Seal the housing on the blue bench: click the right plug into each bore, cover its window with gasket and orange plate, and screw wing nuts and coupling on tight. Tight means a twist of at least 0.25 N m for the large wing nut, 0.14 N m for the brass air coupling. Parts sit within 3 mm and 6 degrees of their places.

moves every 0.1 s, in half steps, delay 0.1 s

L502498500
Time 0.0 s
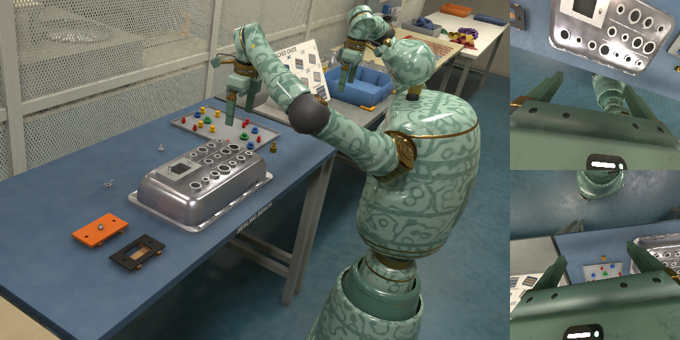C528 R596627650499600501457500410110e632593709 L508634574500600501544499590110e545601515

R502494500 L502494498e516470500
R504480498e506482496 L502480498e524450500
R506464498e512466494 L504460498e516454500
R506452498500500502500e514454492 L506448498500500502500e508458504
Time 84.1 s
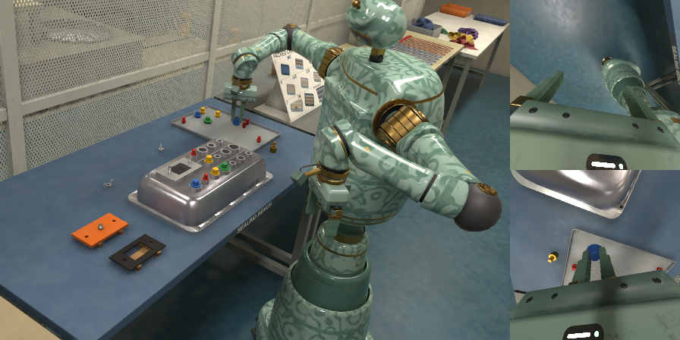C528 R507673656500600500400500500016e543607715 L558656483500600500479500598110e623613453

R453474404e411474433
R453482402
R451490400
R451498400
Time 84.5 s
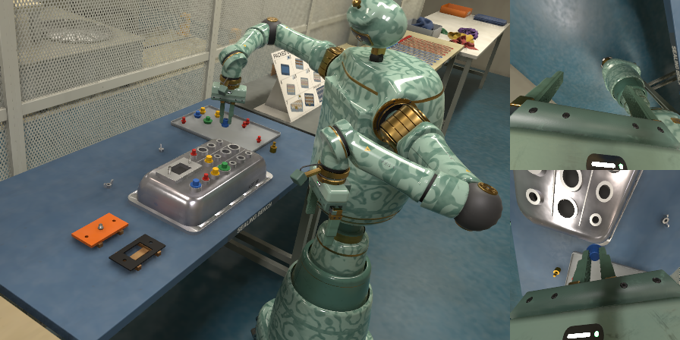C528 R497668635501600501400501500016e524603698 L558656483500600500479500598110e623612453

R451502398
R453502402
R461512420
R471526444
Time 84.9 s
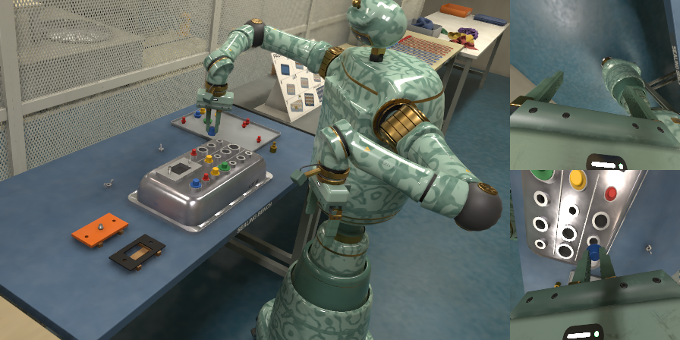C528 R488668614501600500400501500016e512603679 L558656483500600500479500598110e623612453

R484536472
R492538492
R498526502
hold
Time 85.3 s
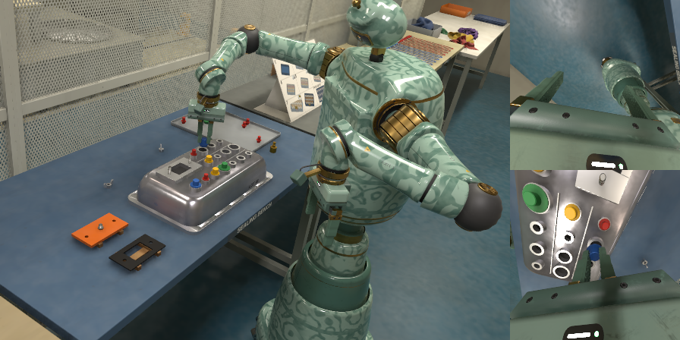C528 R485675608501600500400501500016e510607675 L558656483500600500479500598110e623612453

hold
hold
hold
R500502502
R500504500
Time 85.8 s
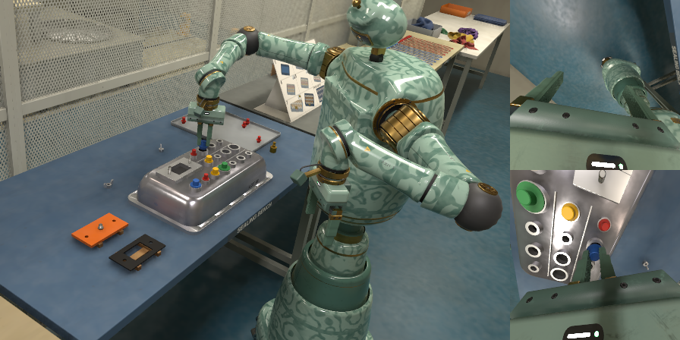C528 R485676609500600500400500500016e511607675 L558656483500600500479500598110e623612453

R500508500
R500510500
R502512502
R502510502
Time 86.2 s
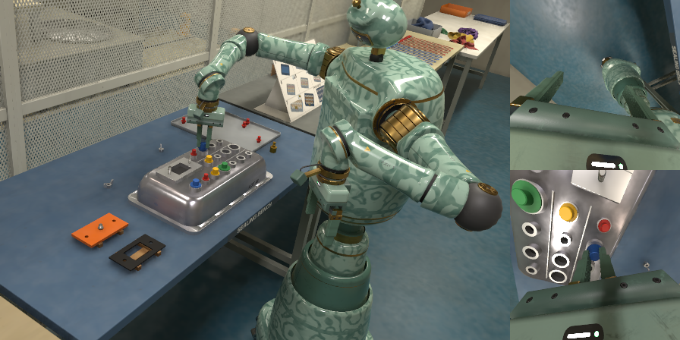C528 R484678609500600500400500500016e510608675 L558656483500600500479500598110e623612453

R502510500
R502512500
R502512500
R502518502
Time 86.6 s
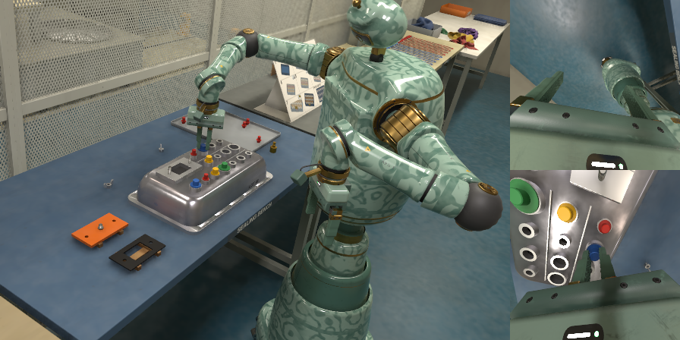C528 R485679609500600499400500500016e510609675 L558656483500600500479500598110e623612453

R502522502
R502528502
R502530502
R498500500500500500500
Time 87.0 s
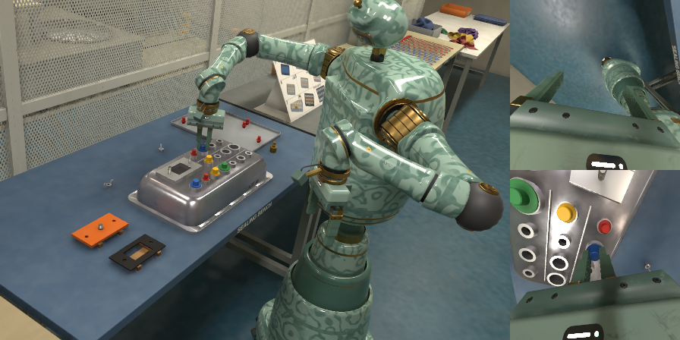C528 R485679609499600499400499500016e510609675 L558656483500600500479500598110e623612453

R500500500
hold
hold
hold
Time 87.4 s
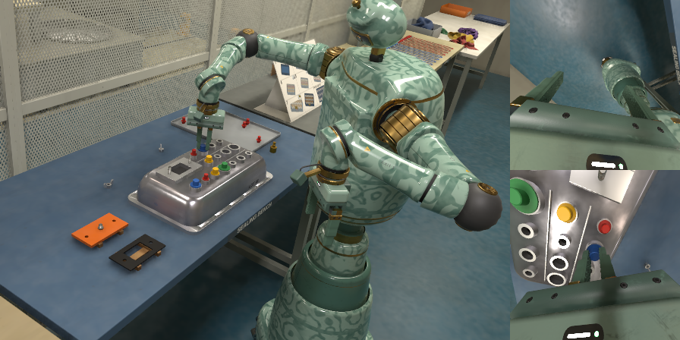C528 R484679609499600499400499500016e510609675 L558656483500600500479500598110e623612453

hold
R502498500500498498500
hold
hold
R502494500
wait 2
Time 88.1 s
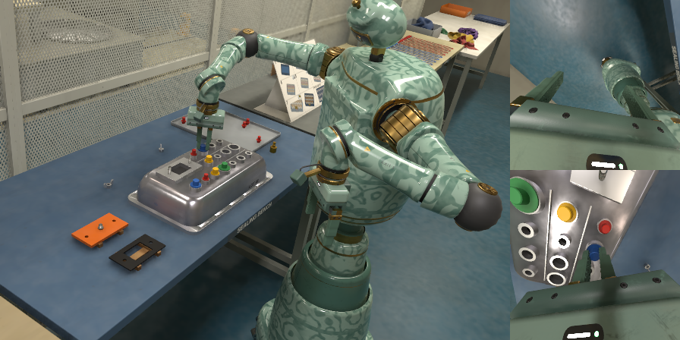C528 R485679609500600500400500499016e510609675 L558656483500600500479500598110e623612453

R502494500500500500512
hold
hold
R500494502
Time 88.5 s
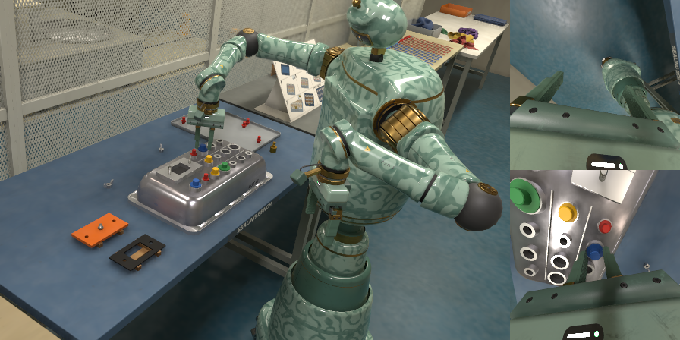C528 R485679608500600500400500499028e510609675 L558656483500600500479500598110e623612453

R500474504
R508452512
R528456540
R547472572500500500497
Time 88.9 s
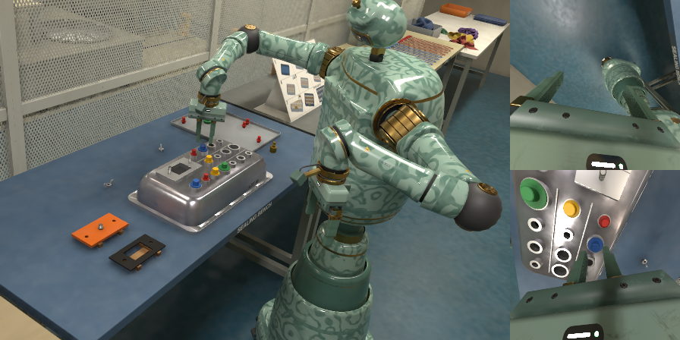C528 R487671612499600500400499499028e513605680 L558656483500600500479500598110e623612453

R557490589
R561500593
R563504595
R565508595
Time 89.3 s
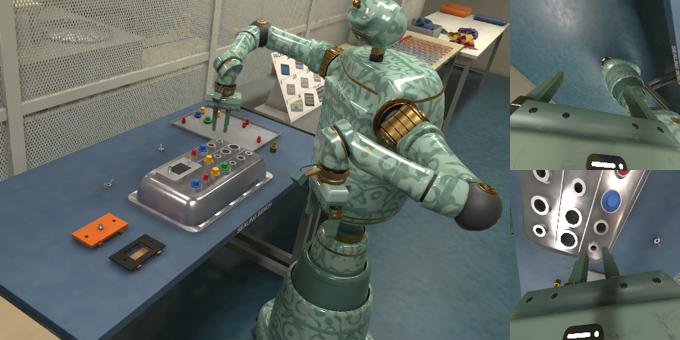C528 R499670631499600499400499499025e525604699 L558656483500600500479500598110e623612453

R563514595
R563524593
R561530591
R561536591
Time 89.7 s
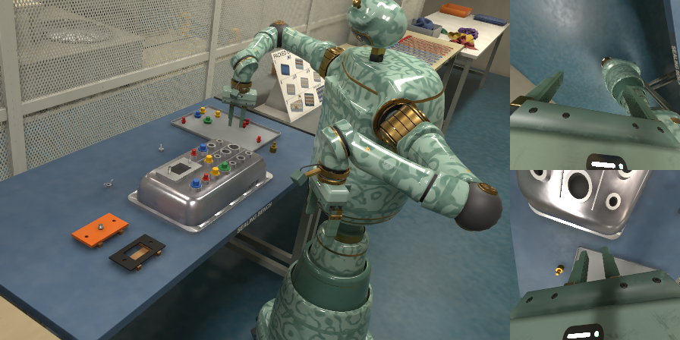C528 R511675651499600499400499499025e544608716 L558656483500600500479500598110e623612453

R561538591502500498500
R561538591
R559536589
R559536589
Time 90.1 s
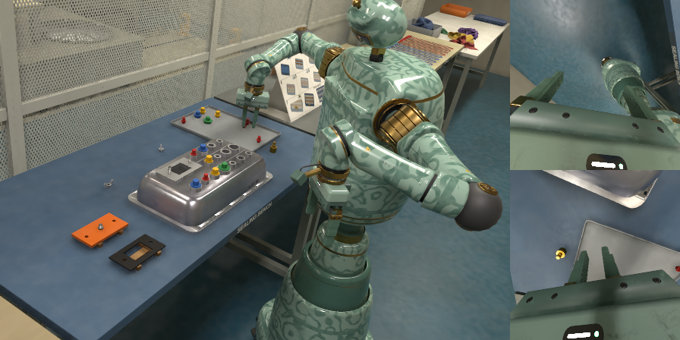C528 R524683670499600500400499499025e570613725 L558656483500600500479500598110e623612453

R555540584e614508513
R547542572e590508503
R530544546e550506500
R514542522
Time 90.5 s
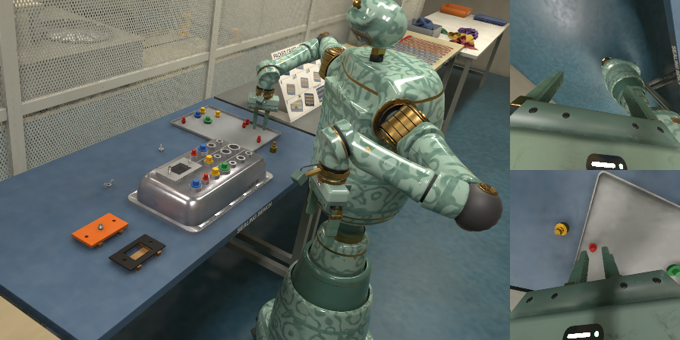C528 R533692685500600500400500499025e588614726 L558656483500600500479500598110e623612453

R504528506
hold
hold
hold
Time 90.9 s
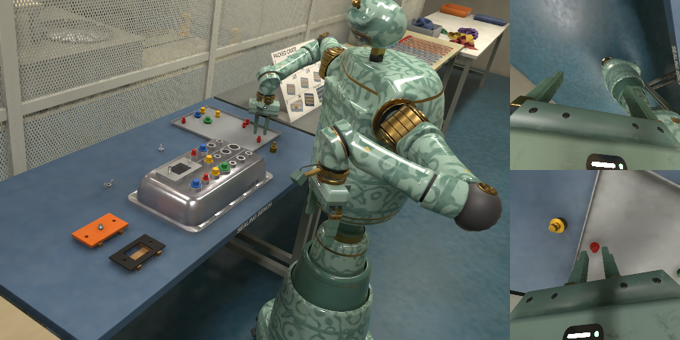C528 R533695685500600500400500499025e588614726 L558656483500600500479500598110e623612453

hold
hold
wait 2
R500508500500500500491
R500516500
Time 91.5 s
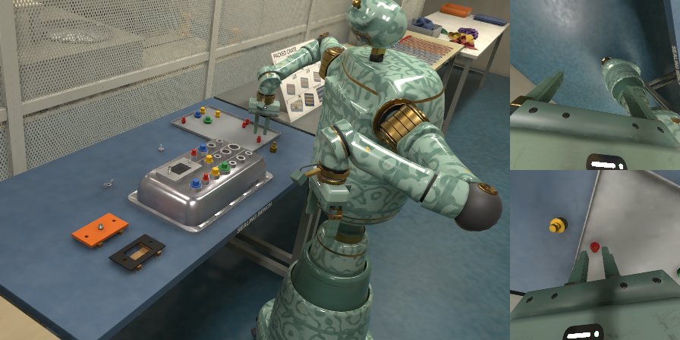C528 R533696685500600500400500499024e587614726 L558656483500600500479500598110e623612453

R500518500e486494500
R502518500e484492498
R502516500
R500512500
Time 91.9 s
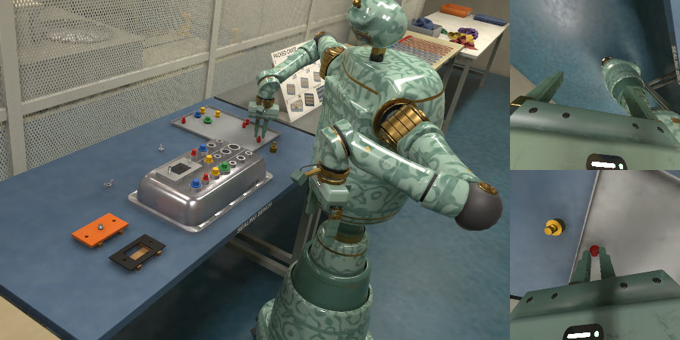C528 R533700685500600500400500499016e584613726 L558656483500600500479500598110e623612453

R500510500
R500510500
hold
hold
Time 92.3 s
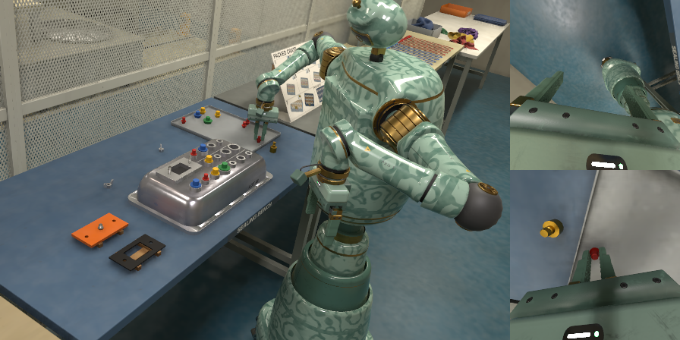C528 R533702685500600500400500499017e583613726 L558656483500600500479500598110e623612453

R500502500500500500484
hold
hold
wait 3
R500476498
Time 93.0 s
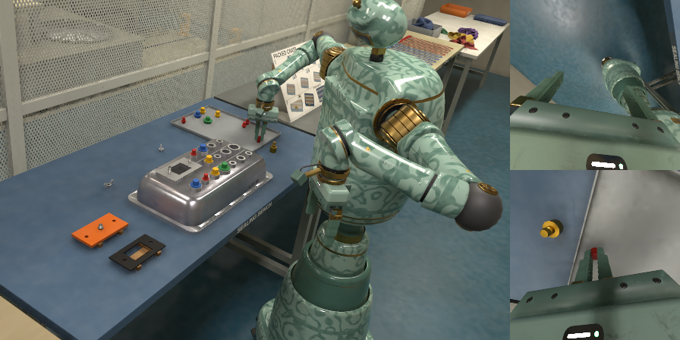C528 R533702685500600500400500499011e583613726 L558656483500600500479500598110e623612453

R496450490
R486438466
R473440438
R463444418
